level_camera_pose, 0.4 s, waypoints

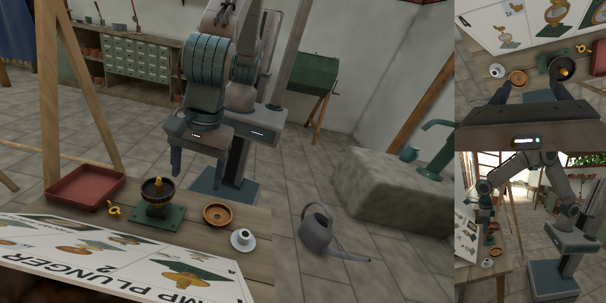R -19 271 335, 0 100 -1, -96 1 29, 81. Base. Camera 424, 9 51 85, 99 -17 0
R495568334500600499404501529081 B500500500

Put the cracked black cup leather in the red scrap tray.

R476571338500600499406501535089
